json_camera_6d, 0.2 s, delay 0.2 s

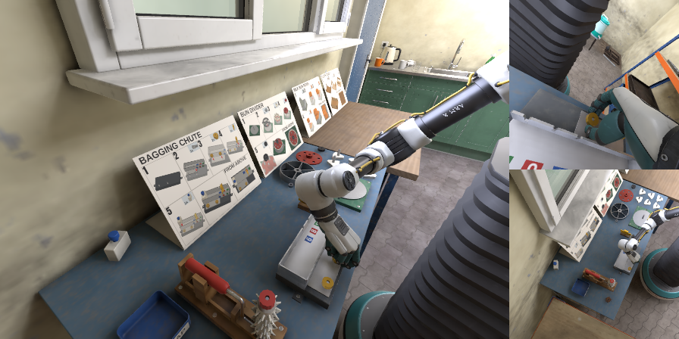R 227 238 630, -3 83 55, 76 38 -52, 24, tips 15 29 124, 23 67 125, 6 68 126, -10 40 66, -22 39 59. Base. Camera 586, 4 -83 -55
{"arm": {"position": [0.227, 0.238, 0.630], "rotation": [0.648, -0.404, 0.646, 0.761, 0.381, -0.525], "gripper": 0.024, "thumb": [0.015, 0.029, 0.124], "index": [0.023, 0.067, 0.125], "middle": [0.006, 0.068, 0.126], "ring": [-0.010, 0.040, 0.066], "little": [-0.022, 0.039, 0.059]}, "base": [0.000, 0.000, 0.000]}

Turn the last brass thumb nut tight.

{"arm": {"position": [0.226, 0.238, 0.631], "rotation": [0.660, -0.399, 0.637, 0.751, 0.386, -0.536], "gripper": 0.004, "thumb": [0.019, 0.065, 0.107], "index": [0.022, 0.048, 0.118], "middle": [0.005, 0.049, 0.117], "ring": [-0.010, 0.040, 0.063], "little": [-0.021, 0.039, 0.057]}, "base": [0.000, 0.000, 0.000]}
